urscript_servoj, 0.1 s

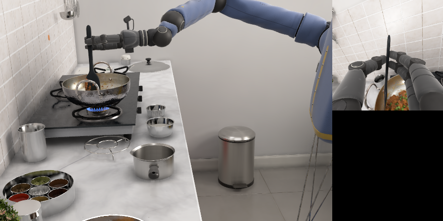R joints 109 8 -101 90 -20 -54 -129, 992 313 376, 92 40 -1, 37 -88 -30, 0, tips 0 -13 176, 15 10 177, -15 10 178. Torso joints 530. Base. Camera 362 1850 658, 21 -92 -32, -98 -22 -4
servoj([1.9035, 0.1439, -1.7645, 1.5791, -0.3429, -0.9366, -2.2580])
rq_move(254)
set_thumb([0.000, -0.013, 0.176])
set_index([0.015, 0.010, 0.177])
set_middle([-0.015, 0.010, 0.178])
set_torso([0.530])
set_base([0.000, 0.000, 0.0000])

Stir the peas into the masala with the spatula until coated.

servoj([1.8994, 0.1396, -1.7699, 1.5781, -0.3384, -0.9428, -2.2580])
rq_move(255)
set_thumb([0.000, 0.015, 0.161])
set_index([0.015, -0.011, 0.167])
set_middle([-0.015, -0.016, 0.164])
